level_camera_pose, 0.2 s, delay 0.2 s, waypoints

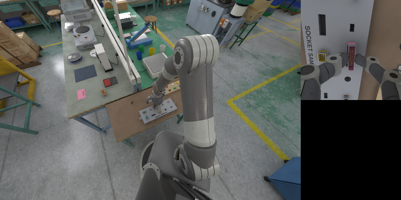R 49 823 415, -4 100 -2, -46 0 89, 8, tips 0 -16 175, 30 95 176, 0 16 177, -30 94 176. Base. Head 20 60. Camera 883, 0 87 50, 100 0 0
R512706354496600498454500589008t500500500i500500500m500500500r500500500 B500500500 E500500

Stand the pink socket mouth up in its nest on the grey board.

R516708355496600498457500590000t500506498i500501500m500491496 B500500501 E498500
